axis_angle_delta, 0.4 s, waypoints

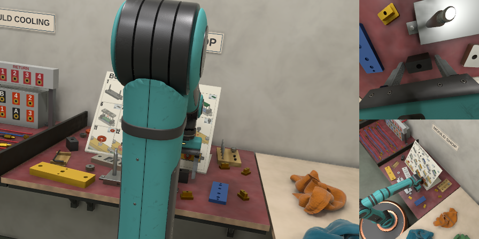R 481 150 28, 0 0 -100, -37 93 0, 78. Base. Camera -396 -253 444, 87 42 -24, 46 -88 11

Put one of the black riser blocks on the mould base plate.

position: 0.0 0.0 0.0; gripper: 4.8
